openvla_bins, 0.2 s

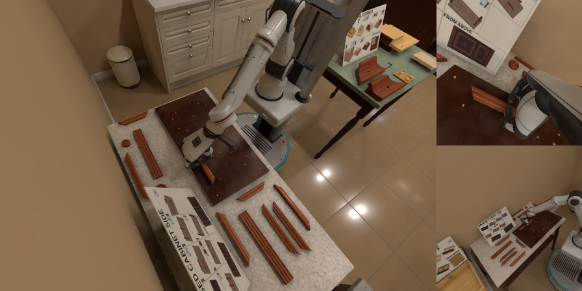R -83 81 928, 4 46 88, -90 40 -17, 0, tips 24 51 155, 26 80 157, 9 64 89, -14 60 80, -31 60 73. Base. Camera 873, 7 -51 -86

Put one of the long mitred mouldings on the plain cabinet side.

128 128 130 128 128 128 0 128 128 128 128 128 128 128 128 128 128 128 128 128 128 128 128 128 128
